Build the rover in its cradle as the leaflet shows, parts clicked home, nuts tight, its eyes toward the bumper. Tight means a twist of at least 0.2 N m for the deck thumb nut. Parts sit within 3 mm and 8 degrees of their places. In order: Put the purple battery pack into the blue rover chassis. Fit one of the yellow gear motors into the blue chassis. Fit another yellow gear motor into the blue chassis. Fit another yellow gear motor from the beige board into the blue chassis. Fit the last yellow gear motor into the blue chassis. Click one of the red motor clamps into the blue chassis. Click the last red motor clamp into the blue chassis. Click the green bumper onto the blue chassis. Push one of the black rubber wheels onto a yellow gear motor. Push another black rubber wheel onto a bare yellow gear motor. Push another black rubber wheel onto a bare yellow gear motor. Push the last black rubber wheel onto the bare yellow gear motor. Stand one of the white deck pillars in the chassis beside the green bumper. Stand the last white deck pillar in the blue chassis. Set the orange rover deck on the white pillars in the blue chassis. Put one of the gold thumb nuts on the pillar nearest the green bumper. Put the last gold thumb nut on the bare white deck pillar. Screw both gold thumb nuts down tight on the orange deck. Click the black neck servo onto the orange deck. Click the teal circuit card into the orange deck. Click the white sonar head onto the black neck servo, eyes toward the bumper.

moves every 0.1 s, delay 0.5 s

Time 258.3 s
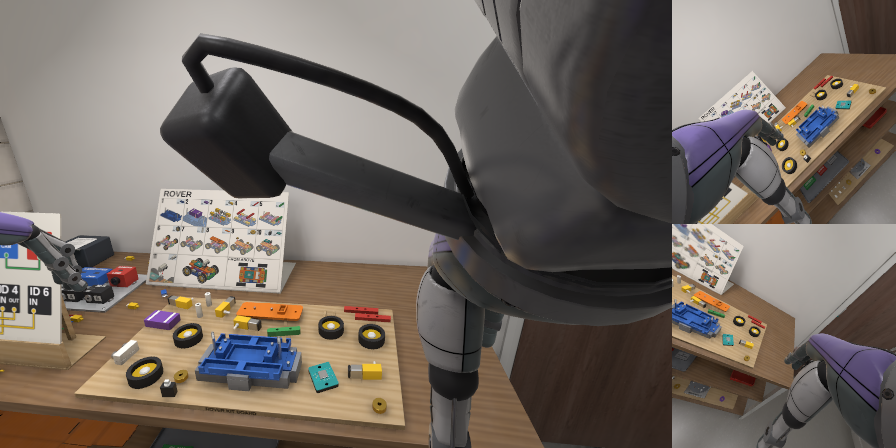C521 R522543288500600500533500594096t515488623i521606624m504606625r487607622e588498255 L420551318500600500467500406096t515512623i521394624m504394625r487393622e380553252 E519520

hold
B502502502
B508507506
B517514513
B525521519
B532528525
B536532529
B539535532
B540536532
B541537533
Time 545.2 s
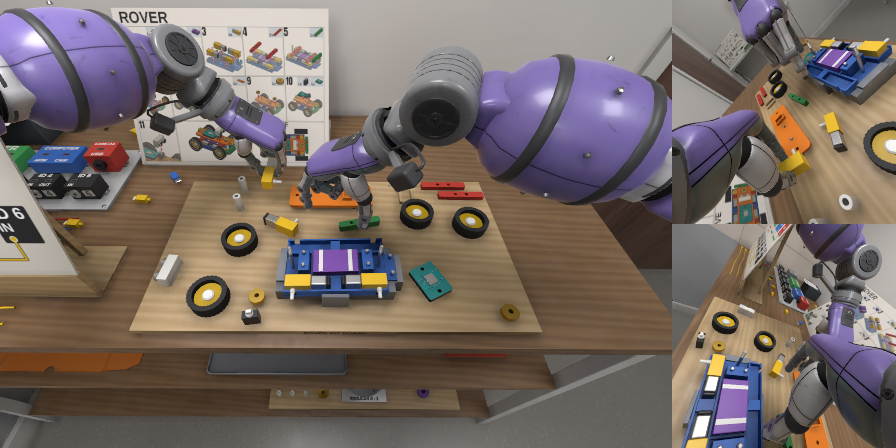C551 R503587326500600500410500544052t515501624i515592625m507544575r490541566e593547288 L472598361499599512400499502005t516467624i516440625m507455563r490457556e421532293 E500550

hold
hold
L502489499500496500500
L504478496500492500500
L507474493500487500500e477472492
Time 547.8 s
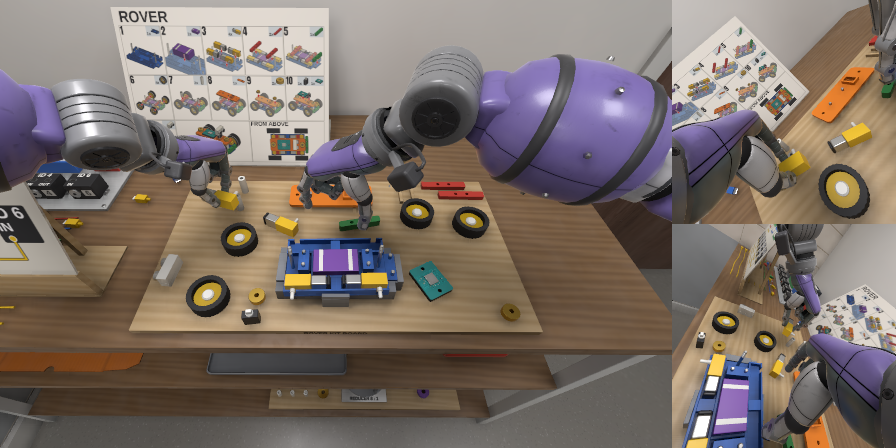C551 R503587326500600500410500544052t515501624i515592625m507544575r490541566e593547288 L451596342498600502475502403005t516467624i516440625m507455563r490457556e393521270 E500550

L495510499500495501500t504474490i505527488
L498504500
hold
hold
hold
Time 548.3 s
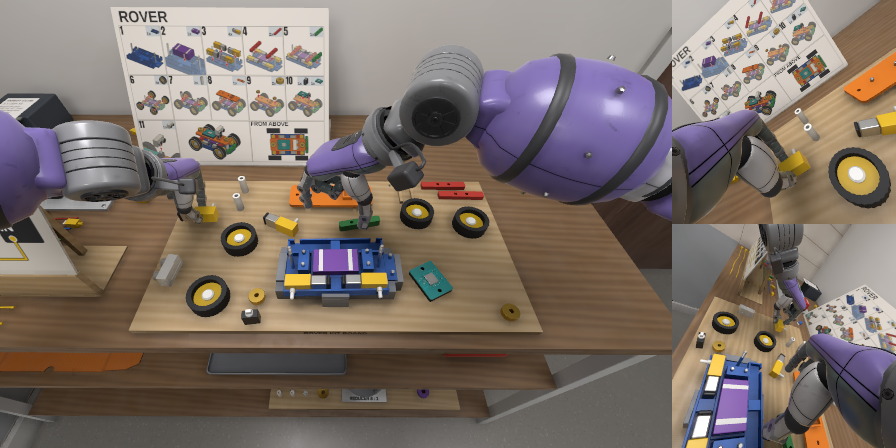C550 R503587326500600500410500544052t515501624i515592625m507544575r490541566e593547288 L442604340498600502506502400005t516467624i516440625m507455563r490457556e392527268 E500550

L500501499500502500500t502473489
L501503499499503500500
L500504500499504500500
L500503500499503500500
L500502500499502500500e501498501
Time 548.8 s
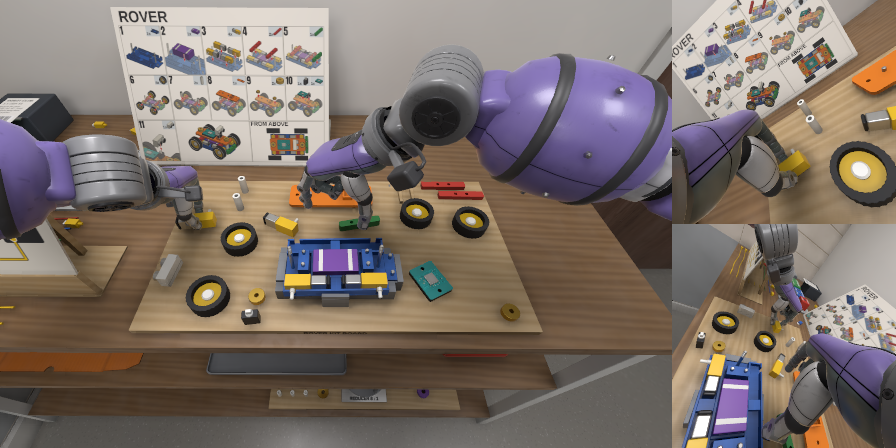C551 R503587326500600500410500544052t515501624i515592625m507544575r490541566e593547288 L441606339497600502509502400005t517468624i516440625m507455563r490457556e392527269 E500550

Le501497501
hold
hold
R500494502495501502500 Lt501480493i504521492
R500488505489503505500 Lt500493498i501507498
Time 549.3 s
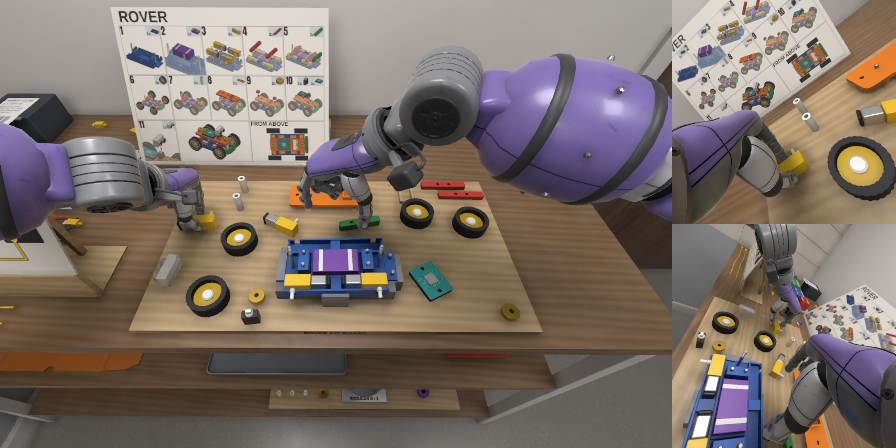C551 R503587326500600500410500544052t515501624i515592625m507544575r490541566e593547288 L441607339497600500504501400005t517468624i516440625m507455563r490457556e392527269 E500550

R500483508485504507500 L500500500t500501500i500499500
R500483508484505507500 Lt500501500
R500482507483505507500 Lt500502500i499498500
R500481507483505508500 L500499500t500502500i499498500
R501482507483505508500 L500498500t500505500i499495500m500500502r500501501
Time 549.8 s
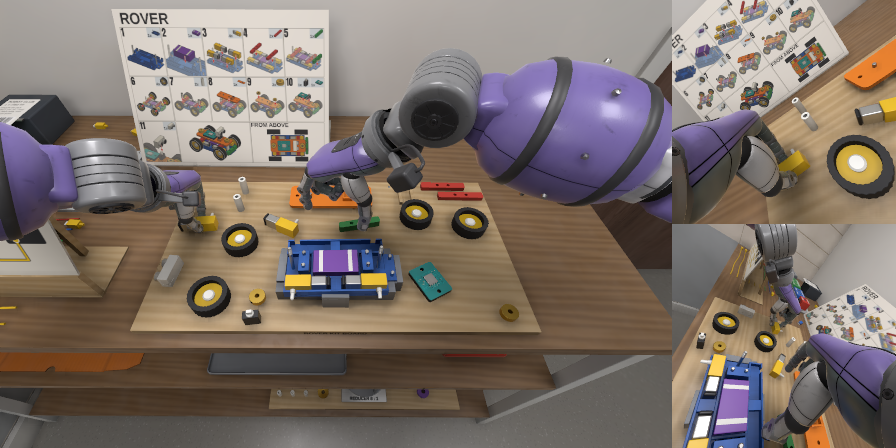C550 R503586327498600495411500545052t515501624i515592625m507544575r490541566e592547288 L441608340497600500503500400005t517468624i516440626m507455563r490457556e392528269 E500550

R501482506483505507500 L500496500t499505500i500495500m500500504r500501505
R500483506483505507500 L500494500500499499500t499503500m500501504r500503507
R500483506484505508500 L500491500500498499500m500501507r500502507
R500483506483505508500 L500489500500497499500m500500504r500501505
R501483506483505507500 L500488500500497499500t499501500i500499500m500499504r500500503
